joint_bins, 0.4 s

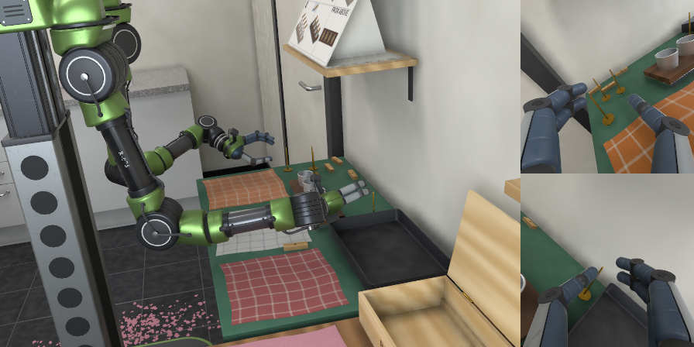R joints 11 6 91 63 -76 -15, 672 -156 103, 90 44 -1, 35 -71 61, 26, tips 0 -22 145, 12 21 147, -12 21 147. L joints 39 -12 113 64 -96 -12, 510 297 97, 96 -26 -13, -28 -79 -54, 58, tips 0 38 146, 12 -36 146, -12 -37 147. Torso joints 568. Base. Camera 260 -1405 695, 12 92 -37, 98 -16 -10

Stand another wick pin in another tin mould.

128 128 128 128 128 128 53 128 128 128 128 128 128 128 128 128 128 128 120 146 142 157 118 128 128 128 128 128 128 128 128 128 128 128 128 128
